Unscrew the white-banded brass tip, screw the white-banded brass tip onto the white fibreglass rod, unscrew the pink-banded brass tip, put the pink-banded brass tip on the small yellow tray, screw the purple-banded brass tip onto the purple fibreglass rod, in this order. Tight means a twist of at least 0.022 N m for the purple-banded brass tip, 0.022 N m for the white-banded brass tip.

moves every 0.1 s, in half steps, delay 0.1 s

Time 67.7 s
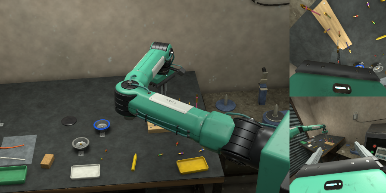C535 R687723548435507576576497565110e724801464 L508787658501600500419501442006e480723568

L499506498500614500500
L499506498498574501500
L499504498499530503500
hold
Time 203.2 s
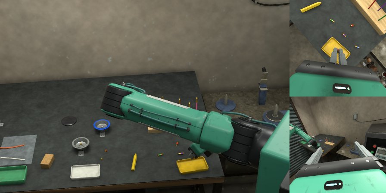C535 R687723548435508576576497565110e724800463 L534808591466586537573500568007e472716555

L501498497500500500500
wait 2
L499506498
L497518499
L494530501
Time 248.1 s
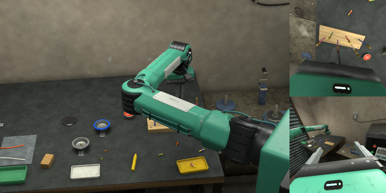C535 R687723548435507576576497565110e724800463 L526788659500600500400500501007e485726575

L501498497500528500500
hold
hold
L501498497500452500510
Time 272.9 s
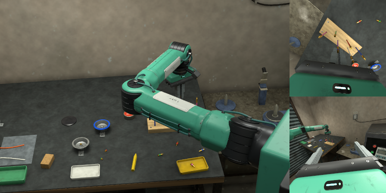C535 R687723548435508576576497565110e724800463 L526789659500600500409500459007e485726575

L501496497501594502500
L501496497501548502500
L501496497500514500500
hold
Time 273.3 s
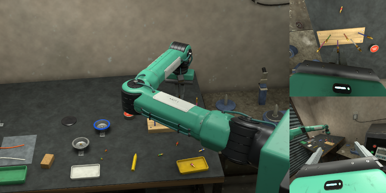C535 R687723548435508576576497565110e724800463 L526789659500600500403500522007e485726575

hold
L501496497500450500510
L501496497500402500509
L501498497500380500500
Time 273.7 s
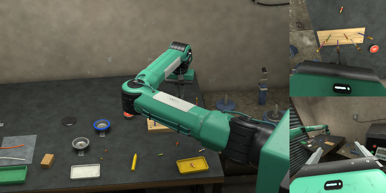C535 R687723548435508576576497565110e724800463 L526788659500600500401500511015e485726575

L501498497500378500500
L501498497500378500500
L500496496500378500500
L500496496501378502500
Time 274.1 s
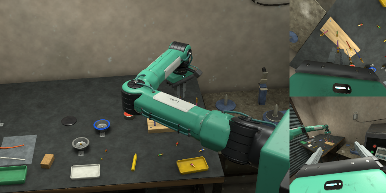C535 R687723548435508576576497565110e724800463 L526789659500600499428500431016e485726575

L501496497501378502500e500494504
L502498499502378499500
L499496498502378499500
L500498496500378500500
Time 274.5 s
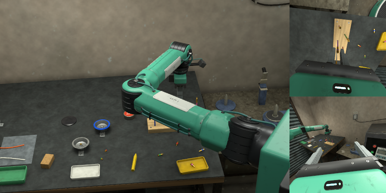C535 R687723548435508576576497565110e724800463 L526788659500600500507500400016e485725575

L501496497500378500500
L501498497500378500500
L501498497500378500500
L501498497500378500500
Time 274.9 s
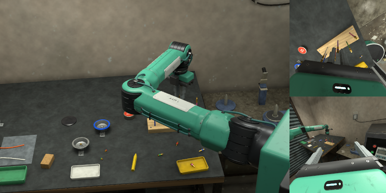C535 R687723548435508576576497565110e724800463 L526788659500600500582500443016e485726575

L501496497500378500500
L501496497501378502500
L501496497501380502500
L501498497500378500500
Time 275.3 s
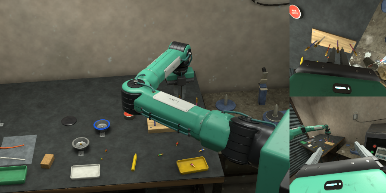C535 R687723548435508576576497565110e724800463 L526788659500600500596500527016e485726575

L501498497500378500500
L501496497500378500500
L501496497500378500500
L501498497500378500500
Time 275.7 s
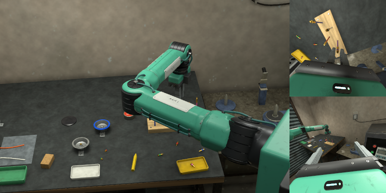C535 R687723548435508576576497565110e724800463 L526788659500600499531500595016e485726575

L501498497500378500500
L501496497501378502500
L501496497501386502484
L501498497500428500500
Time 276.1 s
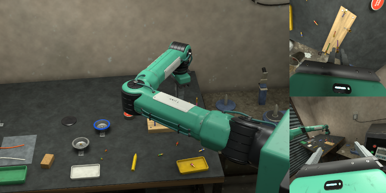C535 R687723548435508576576497565110e724800463 L526789659500600500455500589016e485726575

L501498497500472500500
hold
L501498497500508500500
L501498497502550499500e499494503
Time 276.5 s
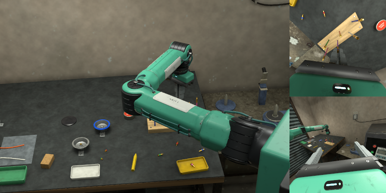C535 R687723548435508576576497565110e724800463 L526788659500600500429500571007e485727575

L501498497500594500500
L501498497500618500500
L501498497500624500500
L501498497500624500500
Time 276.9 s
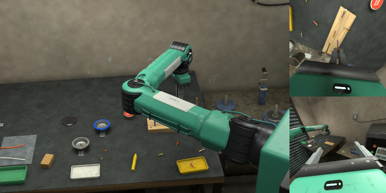C535 R687723548435508576576497565110e724800463 L526788659500600500477500597007e485726575

L501498497500624500500
L501498497500624500500
L501498497500624500500
L501498497500624500500
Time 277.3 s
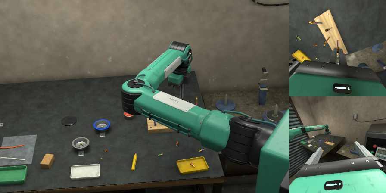C535 R687723548435507576576497565110e724800463 L526788659500600500562500578007e485726575

L501498497500624500500
L501498497500622500500
L501498497500622500500
L501498497500624500500
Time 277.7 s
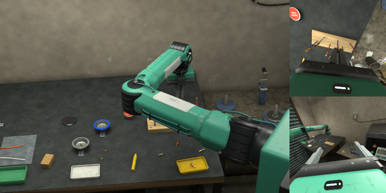C535 R687723548435507576576497565110e724800463 L526788659500600499600500501007e485726575

L501498497502624499500
L501498497500624500500
L501498497500624500500e501496506
L501498497500624500500
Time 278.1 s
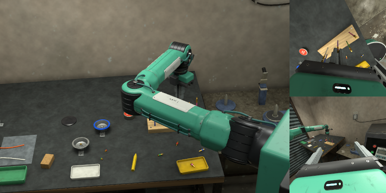C535 R687723548435508576576497565110e724800463 L526789659500600500563500423007e485726575

L501498497500624500500
L501498497500624500500
L501498497500624500500
L501498497500622500500
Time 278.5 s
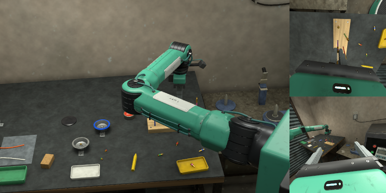C535 R687723548435508576576497565110e724800463 L526788659500600500479500402007e485726575

L501498497500624500500
L501498497500624500500
L501498497500620500500
L501498497500598500500
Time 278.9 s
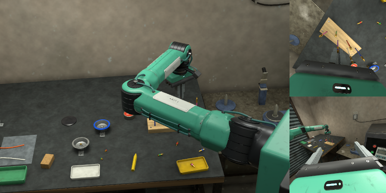C535 R687723548435508576576497565110e724800463 L526789659500600500411500455007e485726575

L501498497500572500500
L501498497501548502500
L501498497501534502500
L501498497500524500500
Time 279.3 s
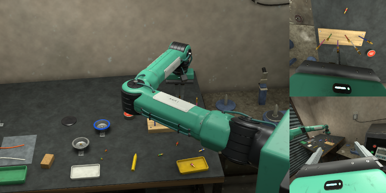C535 R687723548435508576576497565110e724800463 L526789659500600500400500509007e485726575

L501498497500518500500
hold
hold
hold
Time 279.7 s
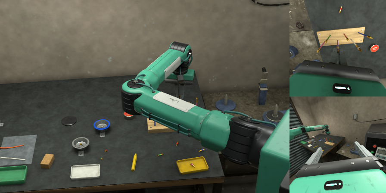C535 R687723548435508576576497565110e724800463 L526789659500600500403500522007e485726575

hold
L501498497500504500512
L501498497500508500517
hold
L501494497500502500506
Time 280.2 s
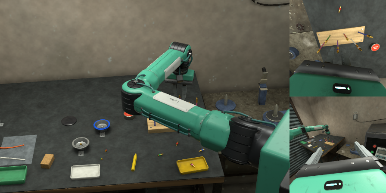C535 R687723548435508576576497565110e724800463 L526789659500600500403500526024e485726575

L501486497
L501476497
L501458497
L501440497504496500500
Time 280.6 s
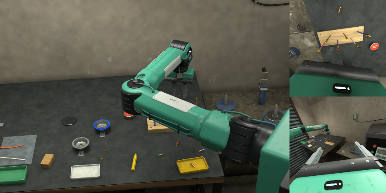C535 R687723548435508576576497565110e724800463 L526786659500600500403500526030e485726575

L500422500515486502500
L498412504528476504500
L497410507543466505500
L498414508553458503500
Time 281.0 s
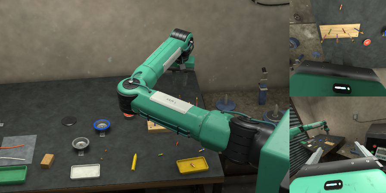C535 R687723548435507576576497565110e724800463 L526770660497599514401495514030e482723572

L497430511558454500500
L497446511556458496500
L499466505544470495500
L499478503529482494500e488498484
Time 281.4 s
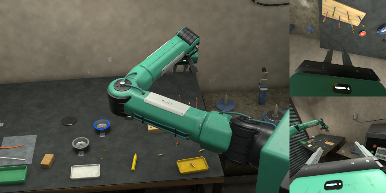C535 R687723548435507576576497565110e724800463 L525756663488586549402497481030e476717562

L500488500514492496500
hold
hold
hold
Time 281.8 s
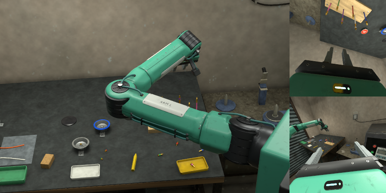C535 R687723548435508576576497565110e724800463 L525755663487582556403501476030e474717559

hold
hold
L501498497
L501500497
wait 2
L500496496
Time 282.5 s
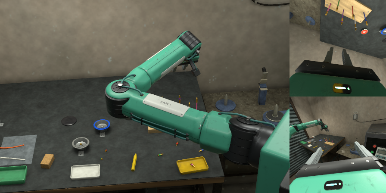C535 R687723548435508576576497565110e724800463 L525755663487582556403501476030e474717559

hold
hold
hold
hold
hold
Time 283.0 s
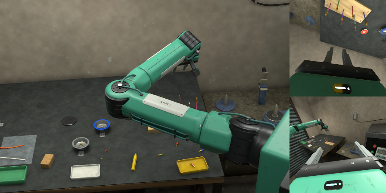C535 R687723548435508576576497565110e724800463 L525755663487582556403501476030e474717559

hold
hold
hold
hold
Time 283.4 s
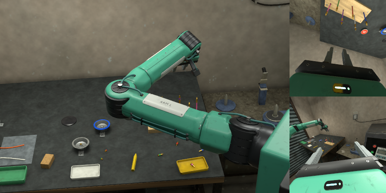C535 R687723548435508576576497565110e724800463 L525755663487582556403501476030e474717559

done
